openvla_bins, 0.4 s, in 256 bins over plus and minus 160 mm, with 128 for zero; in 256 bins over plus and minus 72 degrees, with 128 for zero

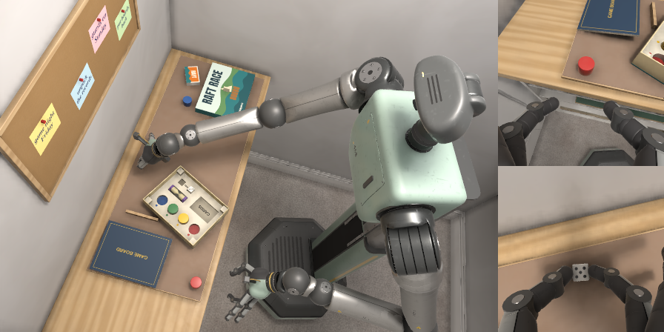R -399 -32 1477, -58 17 80, 39 -80 45, 17, tips 0 -19 145, 23 93 136, 0 16 146, -23 97 134. L -51 382 1255, -80 22 56, 8 -89 46, 53, tips 0 36 145, 23 -102 129, 0 -34 147, -23 -103 129. Base. Camera 1408, 14 -44 -89

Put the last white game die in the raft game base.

155 121 89 132 119 108 5 128 128 128 128 128 128 128 128 128 128 129 126 128 128 128 128 128 128 107 128 128 128 128 128 128 128 128 128 128 128 128 128 128 128
